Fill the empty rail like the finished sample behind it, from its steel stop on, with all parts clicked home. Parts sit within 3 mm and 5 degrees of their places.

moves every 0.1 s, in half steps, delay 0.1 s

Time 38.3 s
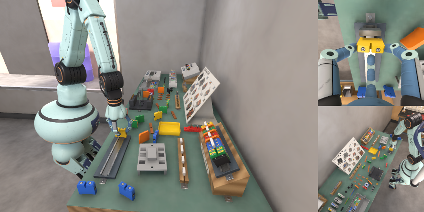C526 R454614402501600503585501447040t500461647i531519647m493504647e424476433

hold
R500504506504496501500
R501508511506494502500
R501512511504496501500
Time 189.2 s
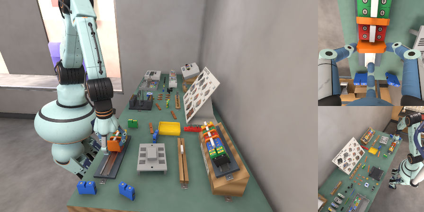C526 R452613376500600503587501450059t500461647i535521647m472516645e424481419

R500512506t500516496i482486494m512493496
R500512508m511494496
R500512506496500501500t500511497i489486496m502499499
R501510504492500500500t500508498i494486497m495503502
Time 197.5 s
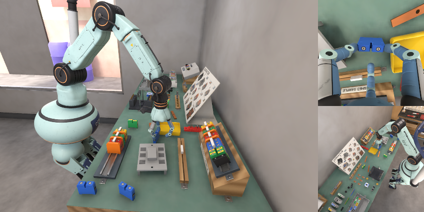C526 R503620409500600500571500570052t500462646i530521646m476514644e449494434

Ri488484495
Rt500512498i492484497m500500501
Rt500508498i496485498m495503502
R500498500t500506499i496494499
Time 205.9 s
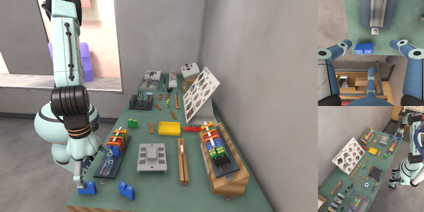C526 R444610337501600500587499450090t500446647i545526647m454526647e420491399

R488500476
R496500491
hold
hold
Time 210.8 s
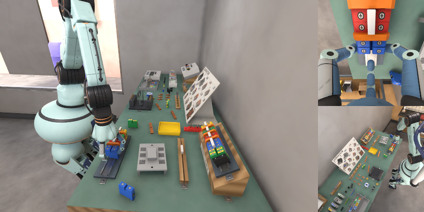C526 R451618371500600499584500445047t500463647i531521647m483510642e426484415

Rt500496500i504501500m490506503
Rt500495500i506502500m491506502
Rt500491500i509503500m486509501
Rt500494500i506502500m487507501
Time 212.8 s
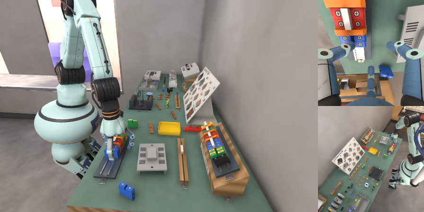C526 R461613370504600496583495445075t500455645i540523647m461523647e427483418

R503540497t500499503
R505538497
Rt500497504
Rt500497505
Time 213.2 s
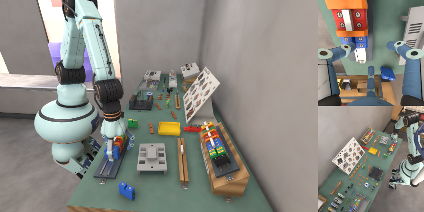C526 R460613370501600498583498444074t500457644i540523647m461523647e428484417

R505532497t500489505i505503500m494503500
R505512497t500486505i506504500m493504500
R505494497t500484504
R504486495t500484502
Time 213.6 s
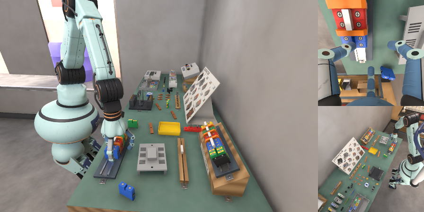C526 R461612369502600497583497444083t500453648i544525647m456526647e427483418

R503484488496502493500t500488500
R510488465499512496500t500502498
R519496439502520499500t500506498
R525500418504526501500t500507498
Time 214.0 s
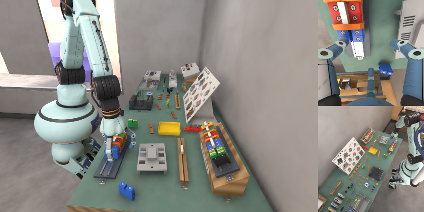C526 R463610364505600496580494440094t500442648i546526647m454527647e427484415

R528500408503530503500
R529500406503532503500
R529498406501532502500
R527500418501528502500
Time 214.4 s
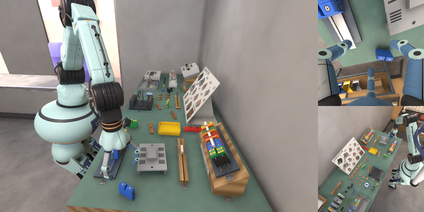C526 R469610345502600499564498423090t500447647i546527647m454527647e431495403

R522500429501524502500
R512500456499516502500
R506500479500508500500
R502500492
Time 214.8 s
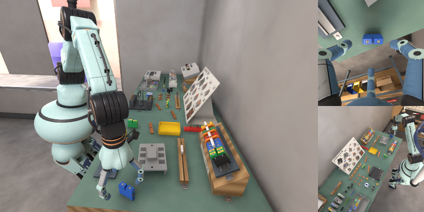C526 R473610332500600500552500414090t500447647i546527647m454527647e433503396

hold
hold
hold
R502518501498496499500t500510500i490494500m510494500
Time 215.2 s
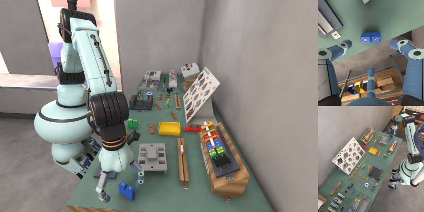C526 R473610331500600500551500414090t500447647i546527647m454527647e433504396

R502538501498492499500
R500548500t500511500i490494500m510494500
R500550500t500508500i494497500
R500538500500498500500t500505499i495497499m505497499
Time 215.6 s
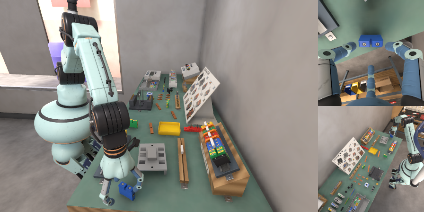C526 R473619331500600500554499416067t500459647i536521647m464521647e435508394

R500522500t500504500i496498500m504497500
R500510500t500503499i496497499m504498499
Rt500508499i490494498m509495498
Rt500513496i485490495m514492495
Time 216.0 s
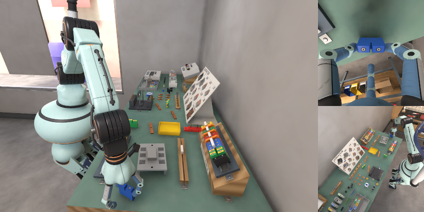C526 R473622331500600500555499416059t500461646i533520646m469518646e435509393

Rt500514497i484489495m514492496
Rt500515496i484486494m511493496
R500500500i486484495
R500492500t500513497i489484496m501499500
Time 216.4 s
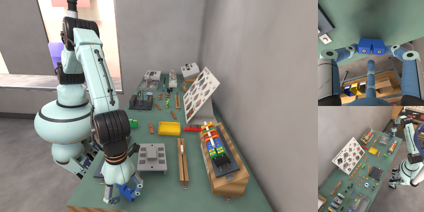C526 R473622331500600500555500416045t500464646i528523646m484509641e435509393

R499480502t500510498i494485497m496503502
R492460512500496500500t500507499i497487498m492505503
R482446526502490501500t500506499i499489499m492505503
R467456551502480501500t500505499i499491499m492504503
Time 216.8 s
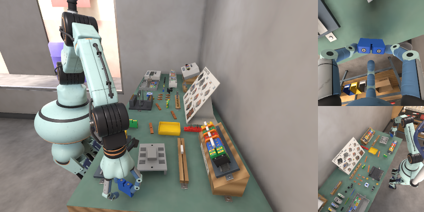C526 R471614334500600500558500418051t500462647i531521646m478513644e433503397

R453476572502472501500i498493499m495503502
R445490586502466501500t500508498i492490497m501500500
R443498590504464501500t500512497i487487495m507496497
R444500588504464501500t500515496i483485494m511494496
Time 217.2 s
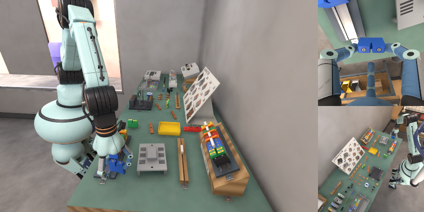C526 R460611351500600501576500435053t500463647i532520646m476514645e427490407

R449502579504468499500
R460506559504476499500t500513497i487485495m503498499
R476508535502486501500t500510498i493486497m496502502
R489512516t500508498i497488498m493504503
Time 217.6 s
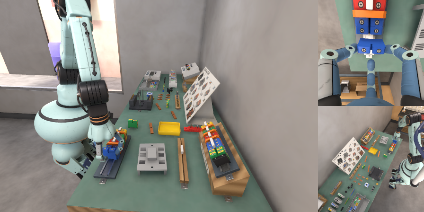C526 R451612365501600503586501450047t500463647i530521646m483510642e424483414

R498516506t500506499i498490499m492505503
R500512500502500501500t500505499i498492499m493504502
Rt500504499i497494499m494503501
hold
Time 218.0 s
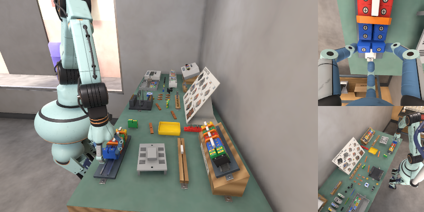C526 R451614365500600503587501450055t500462647i533520647m474515645e424484413

Rt500507498i492492497m501499499
Rt500512497i487489496m507496498
R502504501498508499500t500516496i482486494m512493496
R501510502496514499500
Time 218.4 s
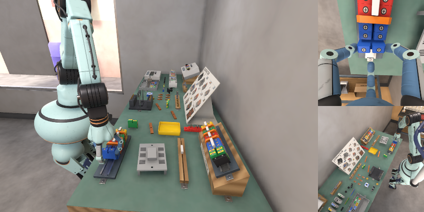C526 R451615365501600503586501448050t500463647i531521647m478512644e424484413

R501514504t500514496i486484494m506497498
R500512506498504499500t500510497i492485496m498501501
R500512506496502501500t500508498i496486497m494504502
R500510506494500500500t500506498i498488498m492505503
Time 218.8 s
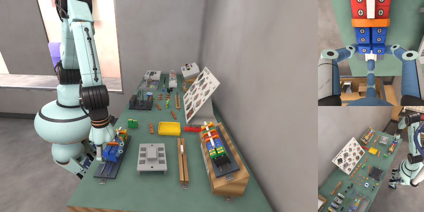C526 R451617366501600500583500444048t500463647i530521647m482511643e426485413

R501506502t500506499i498491499m492504503
R500502500498500499500t500505499i496493499m494503502
Rt500508499i493491498m499500500
Rt500511498i488488496m506497498
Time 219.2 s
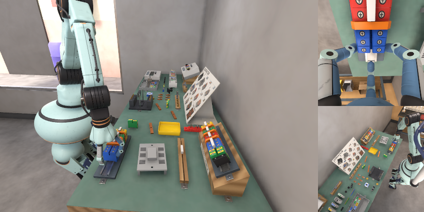C526 R451618367501600498583498444055t500462647i533520647m474515645e426485413

Rt500510498i488490497
Rt500503499i496496499m501499500
Rt500498500i502500500m495503501
Rt500496500i504501500m492504502
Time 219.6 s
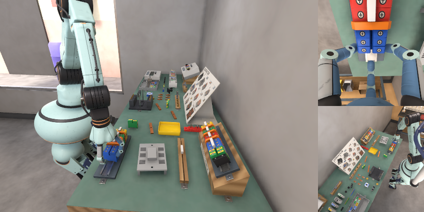C526 R451618367501600498583498444052t500462647i532521647m478513644e426485413

Rt500495500i505502500m491505501
Rt500491500i509503500m487508501
Rt500494500i506502500m489507501
Rt500497500i503500500m491505501
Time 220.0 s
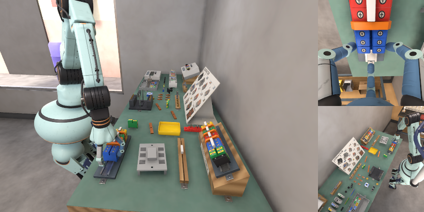C526 R451618367501600498583498444072t500454647i540523647m465520646e426485413

hold
R500498500t500501500
R500494500m499501500
R501480498498500499500i499500500
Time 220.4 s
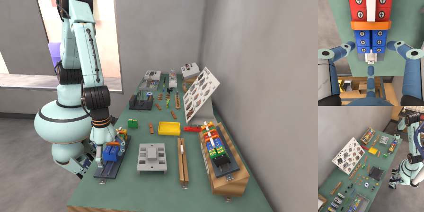C526 R451618367501600498583498444075t500454647i540523647m461522647e426484414

R501466496
R511466499497498495500
R525472499498498493500
R540486499497500495500
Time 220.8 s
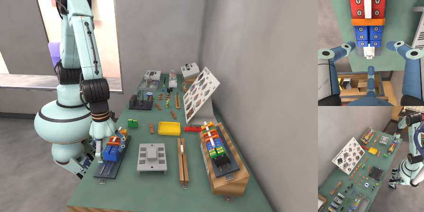C526 R454611366504600496583495445075t500454647i540523647m461523646e423481417

R548498499497500497500
R534510499499500498500
R515518500
R502522499
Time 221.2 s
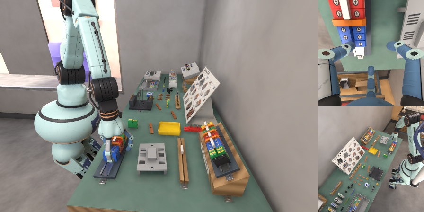C526 R461612366505600495583493445075t500454646i540523647m461523646e426483417

R501528498
R501536498
R501540498
R503540497
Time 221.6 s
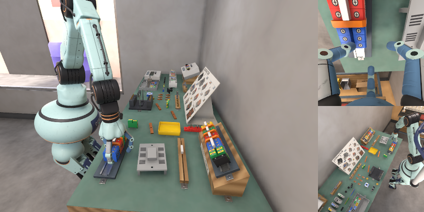C526 R460613366502600497583496445074t500457644i540523647m461523646e428485416

Rt500497504
hold
Rt500496505
R505532497t500502504i495497500m505497500
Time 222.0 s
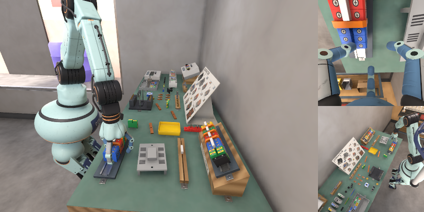C526 R460613366500600497583498444074t500457644i540523647m461523646e428485415

R505514497t500509502i490494500m510494500
R505494497t500510502i490494500m510494500
R511484499t500511500i489494500m510494500
R519482505496498493500t500513500i489494500m510494500
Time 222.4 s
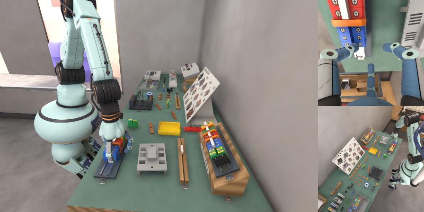C526 R461612366504600497583495445053t500466647i530517647m470517647e427484417

R546486515t500513500i489494500m510494500
R571494520500498500500t500512500i490494500m510494500
R590500526t500512495i485491493m515491493
R600500528501500502500t500504500i496497500m504498500
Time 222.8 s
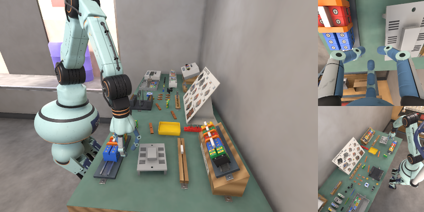C526 R475610370504600496584494446024t500480646i517510646m482510646e432485419

R603500531t500513494i484490491m516491492
R603500531504500501500t500525486i472483478m528484479
R603500531504500501500t500505498i494496497m506497497
R604500529t500489505i511507506m490506506
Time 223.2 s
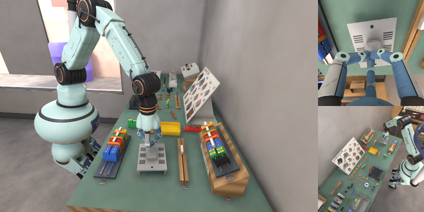C526 R498610377502600498584497445000t500492641i505502640m494502640e442493421

R604500529502500501500i512508507m489507507
R601500531503500503500
R596500527i504503502
R581502523502500501500
